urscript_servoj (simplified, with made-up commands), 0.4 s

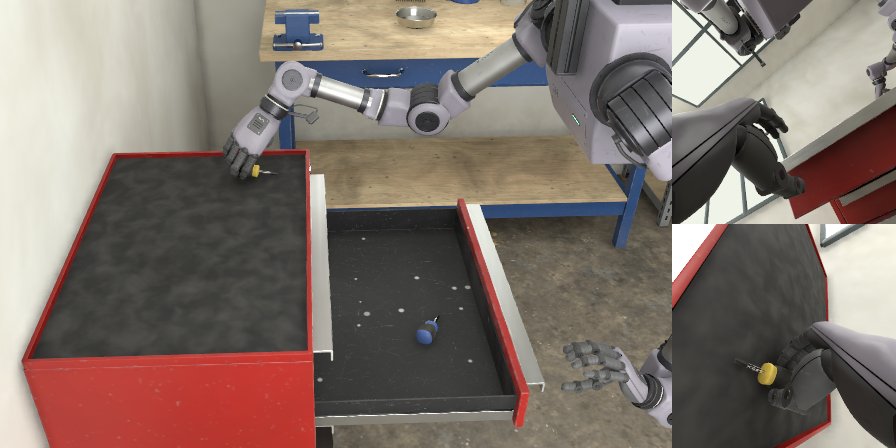R joints 40 14 68 -148 74 101, 686 -240 225, 38 -30 -88, 45 88 -11, 35, tips 15 21 124, 22 69 126, 5 72 126, -12 62 122, -31 62 109. L joints -41 -3 53 -3 109 -2, 76 241 57, 99 0 -11, -11 0 -99, 70, tips 15 -4 124, 24 -90 126, 5 -90 125, -15 -89 122, -37 -89 109. Torso joints 499. Base. Camera 542 1179 1039, -3 -82 -57, -100 4 0
right: servoj([0.6956, 0.2390, 1.1804, -2.5792, 1.2856, 1.7653])
right: rq_move(163)
right: set_thumb([0.015, 0.021, 0.124])
right: set_index([0.022, 0.069, 0.126])
right: set_middle([0.005, 0.072, 0.126])
right: set_ring([-0.012, 0.062, 0.122])
right: set_little([-0.031, 0.062, 0.109])
left: servoj([-0.7180, -0.0510, 0.9226, -0.0555, 1.9044, -0.0339])
left: rq_move(68)
left: set_thumb([0.015, -0.004, 0.124])
left: set_index([0.024, -0.090, 0.126])
left: set_middle([0.005, -0.090, 0.125])
left: set_ring([-0.015, -0.089, 0.122])
left: set_little([-0.037, -0.089, 0.109])
set_torso([0.499])
set_base([0.000, 0.000, 0.0000])

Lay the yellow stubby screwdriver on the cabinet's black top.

right: servoj([0.6978, 0.2442, 1.2292, -2.5817, 1.3304, 1.7914])
right: rq_move(126)
right: set_thumb([0.015, 0.014, 0.124])
right: set_index([0.023, 0.079, 0.125])
right: set_middle([0.005, 0.082, 0.125])
right: set_ring([-0.013, 0.073, 0.122])
right: set_little([-0.034, 0.072, 0.109])
left: rq_move(67)
left: set_thumb([0.015, -0.004, 0.125])
left: set_ring([-0.014, -0.089, 0.122])
left: set_little([-0.037, -0.089, 0.108])
set_base([0.000, 0.000, -0.0002])
